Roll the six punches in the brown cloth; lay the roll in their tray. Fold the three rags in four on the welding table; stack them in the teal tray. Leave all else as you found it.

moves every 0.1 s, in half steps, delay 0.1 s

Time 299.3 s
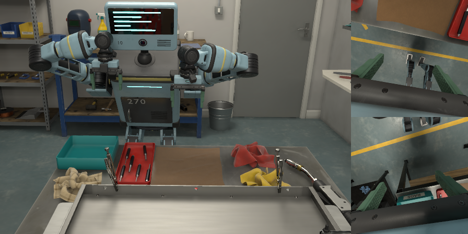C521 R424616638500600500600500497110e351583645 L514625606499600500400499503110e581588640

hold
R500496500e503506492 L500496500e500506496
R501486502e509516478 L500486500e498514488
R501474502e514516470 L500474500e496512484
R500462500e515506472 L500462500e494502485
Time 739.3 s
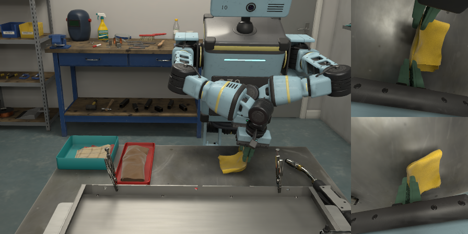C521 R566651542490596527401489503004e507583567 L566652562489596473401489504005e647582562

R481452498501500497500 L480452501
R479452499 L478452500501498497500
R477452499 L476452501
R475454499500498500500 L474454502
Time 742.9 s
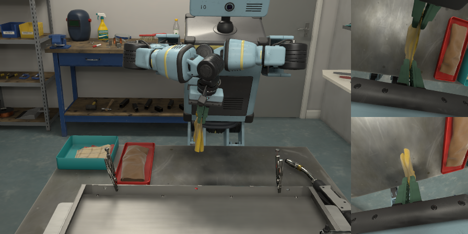C521 R522616545492596527400491500004e464565574 L522617566492596473400492502004e603562567

B497463500
B497462500
B497461501
B497461501
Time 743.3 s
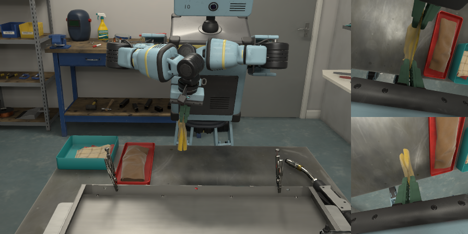C521 R506616547492596526400491500004e448565576 L507617568492596473400492502004e587562569

B497461500
B497461500
B498462500
B498463500
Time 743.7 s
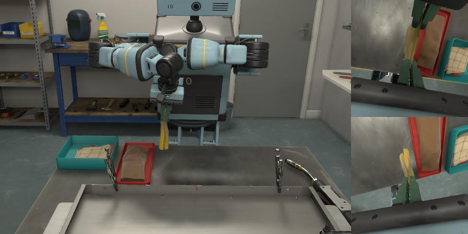C521 R489616549492596526400491500004e431565578 L490617570492596473400492502004e571562571

B497464500
B497466501
B497467501
B498469500
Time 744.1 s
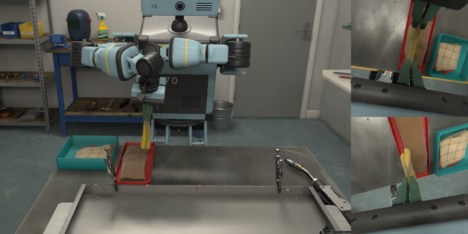C521 R472616551492596526400491500004e413565580 L472617572492596472400492502004e552562573

B498472500
B498475500
B498478500
B499481500
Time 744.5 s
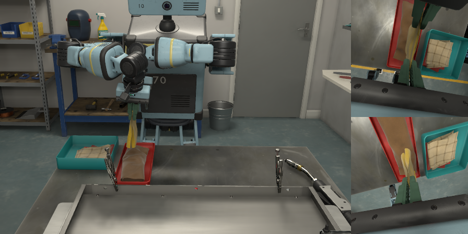C521 R461616552492596527400492500004e404565581 L462617573492596473400492502004e543562574

B499484500
R503502496 B499487500
B499491500
B500495500
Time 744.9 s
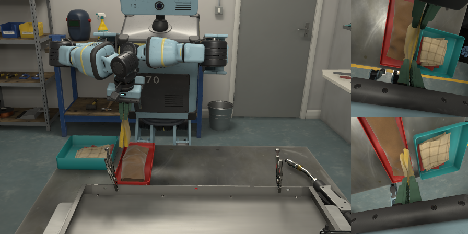C521 R454616552492596527400492500004e396565582 L455617573492596473400492502004e536562575

hold
hold
hold
hold
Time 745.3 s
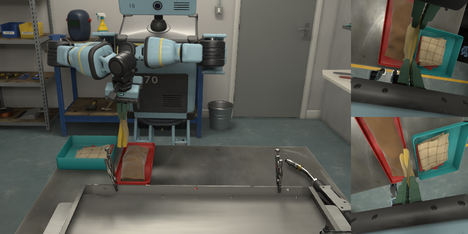C521 R453616552492596526400491500004e395565582 L454617573492596473400492502004e534562575

hold
hold
hold
R500500500500500500500 L500500500
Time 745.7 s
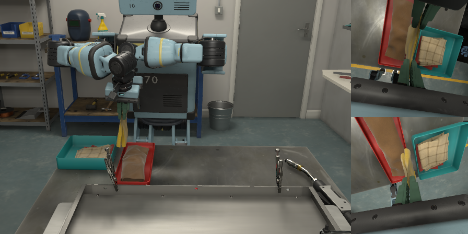C521 R453616553492596526400491500004e395565582 L454617574492596473400492502004e534562575

hold
R502500499 L502500499
R504500498 L504500500 B500499500
R506502499 L507500501 B500497500
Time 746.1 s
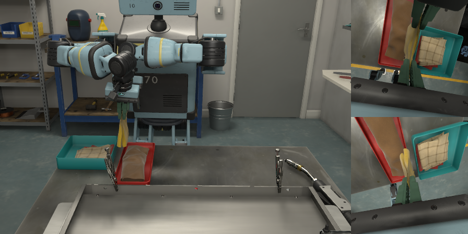C521 R453616553492596526400491500004e395565582 L454617573492596473400492502004e535562575

R509502500 L507500501 B500496500
R509500500 L509500500 B500495500
R512500501 L512500501 B501494500
R516500501 L514500502 B501493500
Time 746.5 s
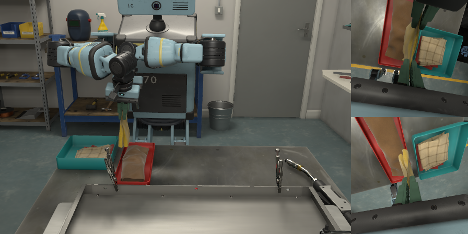C521 R453616553492596527400491500004e395565581 L454617573492596473400492502004e535562575

R518500500 L516502501 B501491500
R518500500 L521502501 B501490500
R519500502 L522500502 B501490500
R523500501 L522500502 B500489500
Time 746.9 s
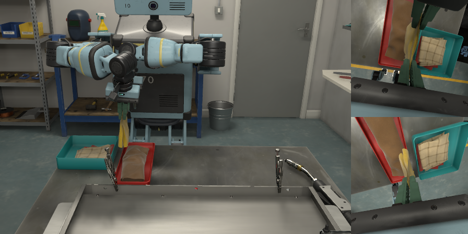C521 R453616552492596527400491500004e394565580 L454617573491596473400492502004e535562574

R527500500 L525500501 B500488500
R526500502 L526500502 B501487500
R526500502 L528500501 B501486500
R529500499 L528500501 B501485500
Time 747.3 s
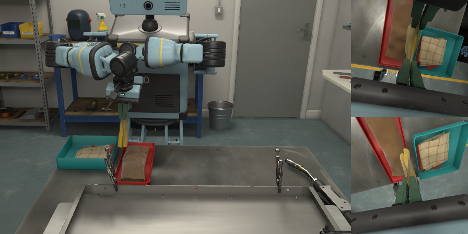C521 R454616553492596526400491500004e394565579 L454617574491596473400492502004e535562573

R531500500 L530500502 B501485500
R530500502 L531500504 B501484500
R532500501 L533500503 B501484500
R532500501 L532500501 B501484500
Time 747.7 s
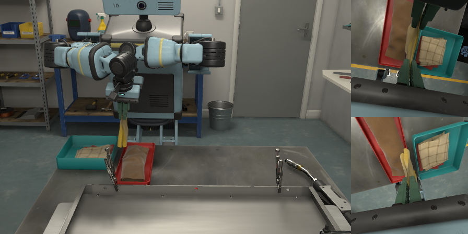C521 R454616553492596527400491500004e393566578 L454617574491596472400492502004e534563573

R534500500 L532500501 B502483500
R535500502 L535500502 B502483500
R534500500 L535500502 B501483500
R534500500 L533500503 B501483500
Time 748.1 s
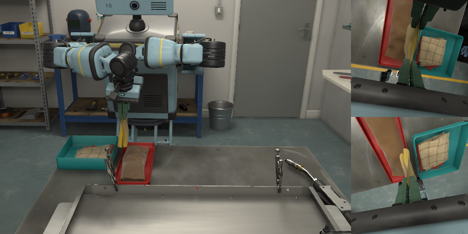C521 R454616553492596527400491500004e393566577 L454617573491596473400492502004e535563574

R535498502 L534500505 B501483500
R532500501 L535500502 B501483500
R532500501 L534500500 B501483500
R534500500 L532500501 B501483500
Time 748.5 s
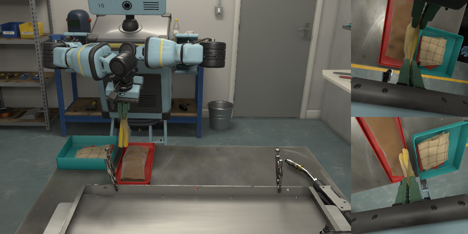C521 R453616553492596527400491500004e392566577 L454617573491596472400492502004e535563575

R532500501 L531500504 B501484500
R530500502 L531500504 B501485500
R530500502 L530500502 B501485500
R530500500 L530500500 B501485500
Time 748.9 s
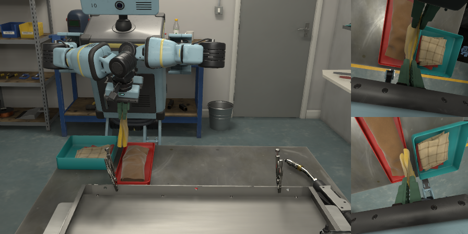C521 R453616553492596527400491500004e392566577 L454617574492596472400492502004e535564577

R527500500 L528500501e529498512 B501486500
R525500501 L526500502e527494513 B501487500
R525500501 L524500503 B501488500
R522500500 L523498501 B501489500
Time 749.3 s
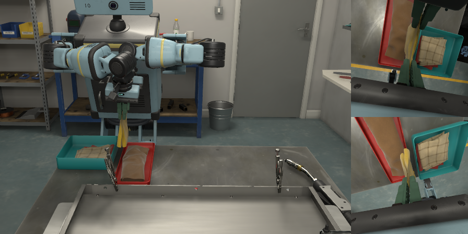C521 R453616553492596527400491500004e393567578 L454617574492596472400492502004e535564579

R521500501 L522500502 B501490500
R518500500 L519500502 B501491500
R516500501 L516500501 B501492500
R513500500 L514500502 B500493500
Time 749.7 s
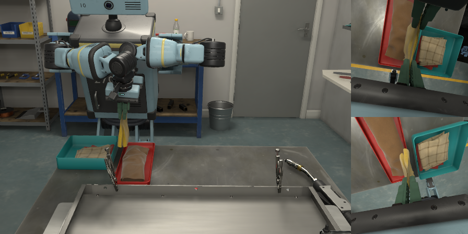C521 R453616553492596527400491500004e393567579 L454617573492596472400492502004e536564581

R513500500 L512500501 B500494500
R512500501 L510500502 B500495500
R507500501 L508500503 B501496500
R504500500 B500497500
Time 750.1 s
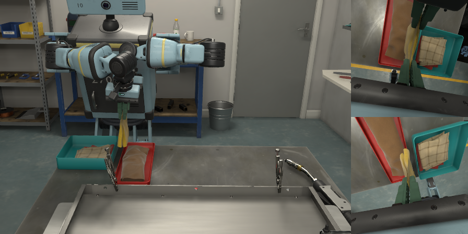C521 R453616553492596527400491500004e394567580 L454617574492596472400492502004e536565582

hold
hold
L503500501
hold
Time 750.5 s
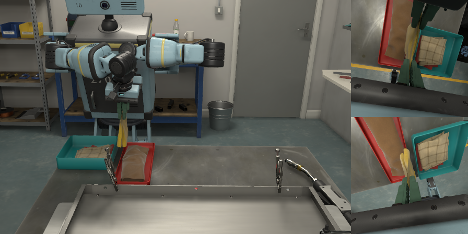C521 R453616553492596527400491500004e394567580 L453617574492596472400492502004e535565583

L500500500
hold
hold
hold
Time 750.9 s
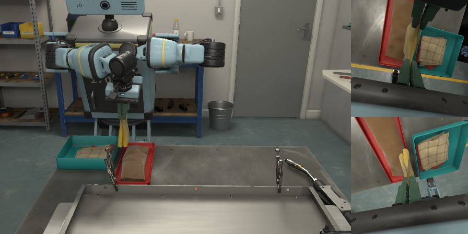C521 R453616553492596527400491500004e394567580 L454617574492596472400492502004e535565583

hold
R500500500 L500500500
hold
hold
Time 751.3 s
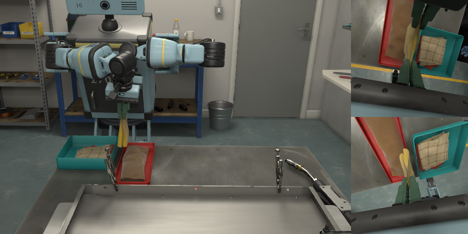C521 R453616553492596527400491500004e394567580 L454617574492596472400492502004e535565583

hold
hold
hold
hold
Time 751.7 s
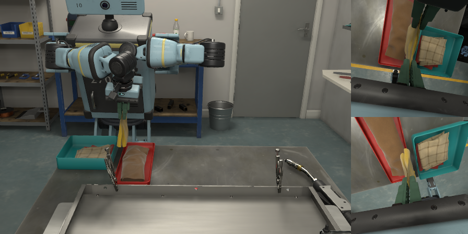C521 R453616553492596527400491500004e394567580 L454617574492596473400492502004e535565583

Le500522496
Le496536493
L500502500e496536493
R497508499501500497500 L497506499500500496500e488522490
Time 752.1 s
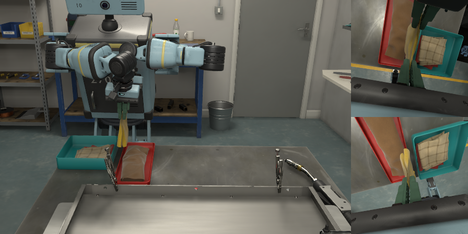C521 R453616553492596527400491500004e394567580 L454617574492596473400492502004e535569582

R494518501501500493500 L494516501501500493500
R489526501501500488500 L488526504499500489500
R485530501500500487500 L486532503499500485500
R481536503501500484500 L483534502500500482500
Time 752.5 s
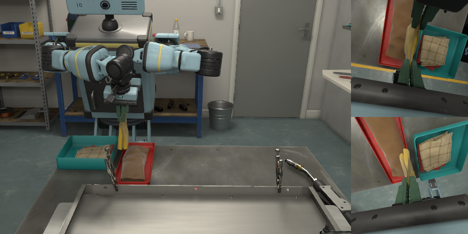C521 R452619553496596527400496500004e389569578 L452620574496596473400496502004e531572580

R479536502500500482500 L480536501500500482500
R479534502500500482500 L478534500500500482500
R476532501502500481500 L476530501500500482500
R471530501502500481500 L471528501500500482500e436516481
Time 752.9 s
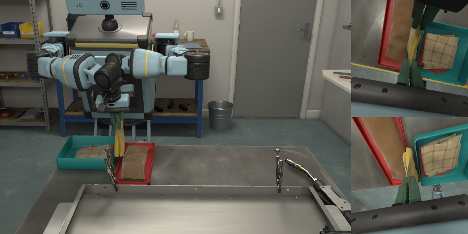C521 R448627554508596527400508500004e376574575 L448628574509596472400510502004e519574575

R467526501500500482500 L467526501500500482500e433520483
R464524500500500482500 L462524501500500482500
R460522501502500481500 L461522502498500483500
R460522501502500481500 L460522501498500483500
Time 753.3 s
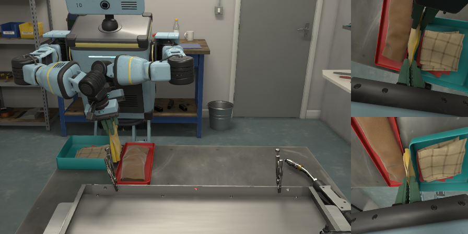C521 R441633554521594527402522500004e362580575 L441634575521594472403523502004e505577571

R460524501501500484500 L460522501501500484500
R460522501501500484500 L461522502501500484500
R460522501501500484500 L460522501500500487500
R460522501500500487500 L460522501500500487500
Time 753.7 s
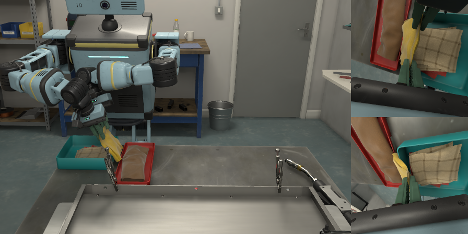C521 R431638554534590527407535500004e345588579 L432639575534590472407536501004e485580571

R460520501501500488500 L461520502500500487500
R462520501501500488500 L462520501499500489500
R462520500500500491500 L462520500498500492500
R462522500501500493500 L462520500499500494500
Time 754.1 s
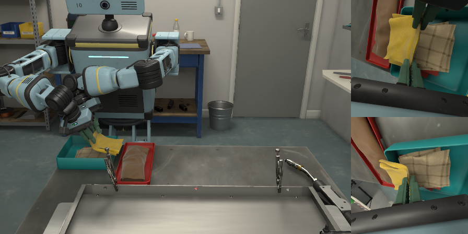C521 R424642554541587527410543500004e337591582 L424643575541587472410543501004e476582573

R462522500501500493500 L462522501501500493500
R462522501501500493500 L462522501
R464520500 L464520500500500496500
R471516501501500497500 L471516501
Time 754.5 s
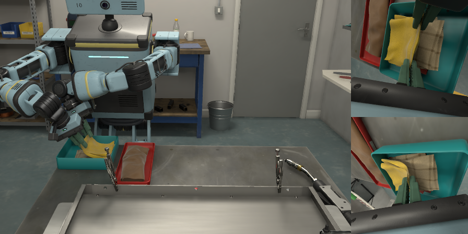C521 R415647555546585527412547500004e330595586 L416648575545585472412548501004e465585576

R480512501501500497500 L479512502499500498500e479520511
R489506501 L489506501499500498500e489518506
hold
R499500498
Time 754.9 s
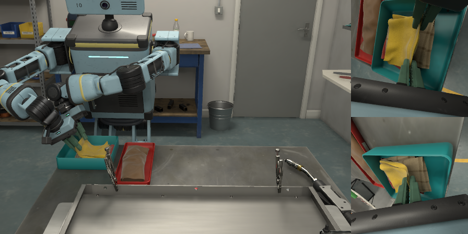C521 R411650555547584527413549500004e326597588 L411650576547584472413549501004e460588578

hold
hold
hold
R500504500500500500510 L500504500500500500510
R500506500500500500506 L498508501500500500506
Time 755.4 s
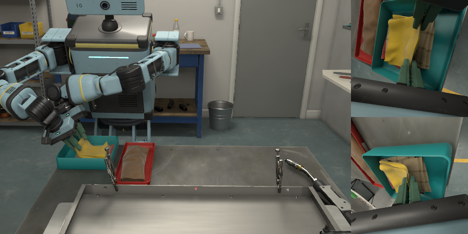C521 R411650555547584527413549500004e326597588 L411650576547583472413549501004e460588578

R498508501 L497508499
R496508500498500501508 L497508499501500502504
R496508500499500503500 L496508500
R496508500500500504512 L496508500499500503513
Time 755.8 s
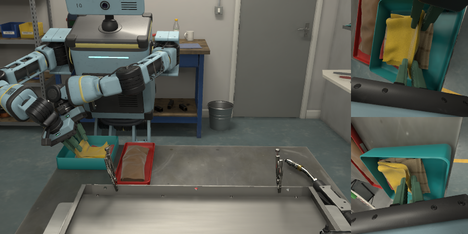C521 R410651555547584527413549500012e326598589 L411652576547584472413549501011e460589578

R496506500 L496506500500500504500
R496502500500500504505 L496500500499500507506e505486497
R491486500498500514500 L491484500499502516500e513464491
R488468499499500523500 L488468499500502522500e528452485
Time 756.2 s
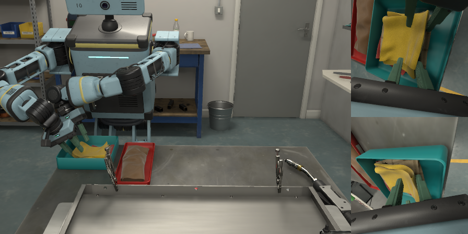C521 R409653555544585527411546500029e326597588 L410653576544585472411546501030e460589578

R492460497500500527500 L492462502500500527500e536460483
R498458496500500527504 L496458505500500527504
R501456493499500525500 L503458505501500524500
R504458491499500523500 L506458508500500522500
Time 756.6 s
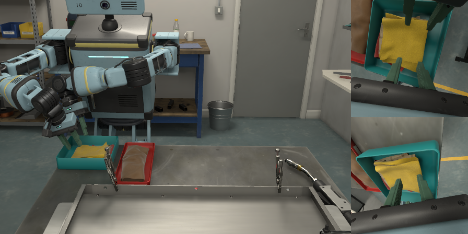C521 R408645554528592527404529500033e330589585 L408645576527592472404529501034e467580575

R508462489499500521500 L507462510501500520500
R511466490500498518500 L507466510500500518500
R509472491501500515500 L509474509500500513500
R508480494501500511500 L508482507500500509500
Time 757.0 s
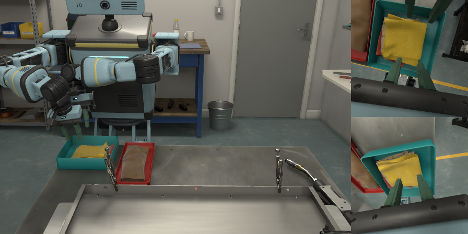C521 R409636552514595527401514500033e338581581 L409637578513595472401514502034e476577572

hold
L501498502
R500500500 L500500500
hold
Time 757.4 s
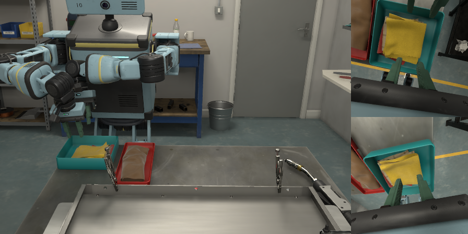C521 R410634552509596527400509500033e342579579 L410635579509596472400510502034e479576572

hold
R500500500
R494498501500500500508 L505496502501500502508
R483492502498498501500 L519492506
R471484506497496504515 L536486508501500502518
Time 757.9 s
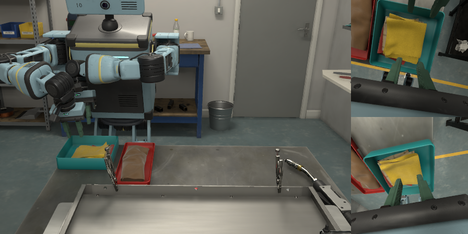C521 R410634552509596527400509500037e341579579 L411634579509596472400509502034e480576572

R462478509497496504500 L547480512502500504500
R454474508497496504514 L557474514505502504514
R448472509497496504500 L565472516505502504500
R443470512498494505515e460476518 L570470518504500503515
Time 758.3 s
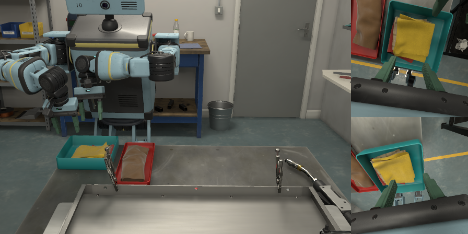C521 R402629553506597525400507497066e335576582 L420630581506596474400507502066e491574571

R441468512498494505500e459476521 L573468519504500503500
R441468512498494505515e460480523 L573468519505502504514
R444468509497494504500e461480525 L570470518505502504500
R448474509497494504510 L565474516505500504511
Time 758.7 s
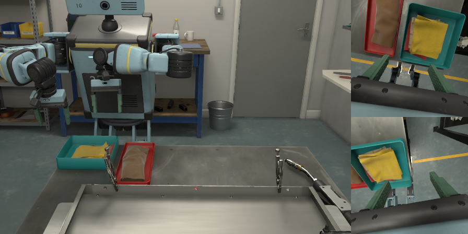C521 R389622556502597523400503492095e326572587 L436623585502597476400503503095e508571572

R453476509498496505500 L557476514504500503500
R463480508498496505505 L545480513504500503504
R471484506 L534484509
R481490503 L522492504
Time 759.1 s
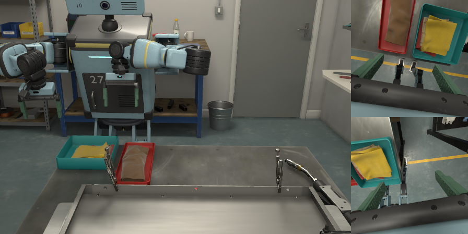C521 R380617558498598521401500489110e319569591 L448618588499598479400500504110e522570576

hold
hold
L500500500
hold
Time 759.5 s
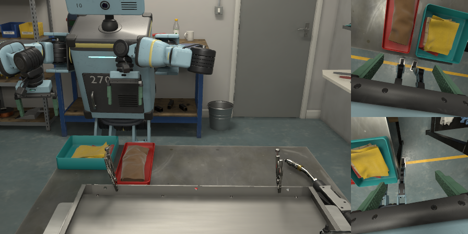C521 R377616558497598521401500488110e318568592 L451617589499598479400500504110e525569577

hold
hold
hold
hold
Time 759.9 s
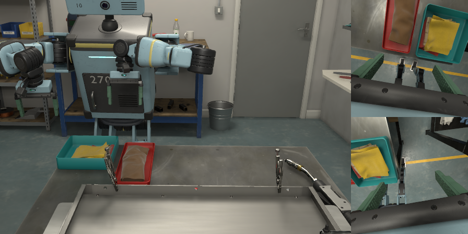C521 R377616558497598521401500488110e318568592 L451617589499598479400500504110e525569577

hold
hold
hold
hold
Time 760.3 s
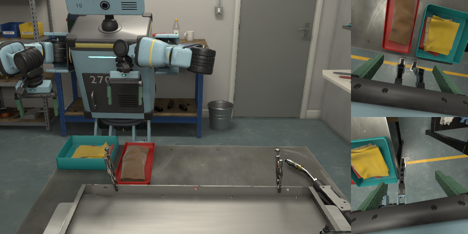C521 R377616558497598521401500488110e318568592 L451617589499598479400500504110e525569577

done
